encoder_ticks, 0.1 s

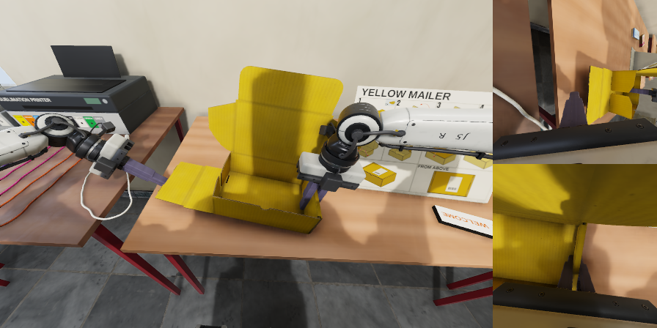R joints 106 44 -108 112 -80 74 -107, 426 -157 15, 2 10 -100, -14 -99 -10, 9. L joints 84 69 -90 85 -49 70 -166, 488 282 28, 7 -68 -73, 11 -72 69, 0. Torso joints 239. Base. Camera 153 3 415, 74 3 -67, 4 -100 0
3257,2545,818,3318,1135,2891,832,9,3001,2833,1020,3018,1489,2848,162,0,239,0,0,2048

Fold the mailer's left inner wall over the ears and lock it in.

3253,2548,819,3315,1138,2889,826,4,2999,2831,1021,3035,1483,2835,177,0,239,0,0,2048
